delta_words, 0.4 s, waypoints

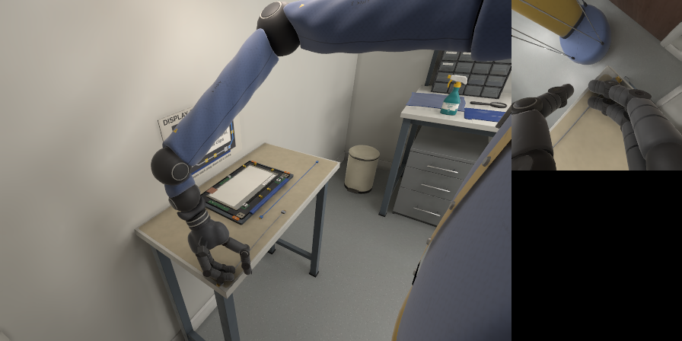R -105 636 483, 36 91 -19, -93 35 -6, 25, tips 0 -52 177, 15 -4 167, -15 -4 167. Base. Camera 1468, -3 52 85, 100 5 0

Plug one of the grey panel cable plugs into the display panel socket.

R left 8 down 2 near 24 tipaway 0 open 3t500499500i500500500m500503502 B500500500
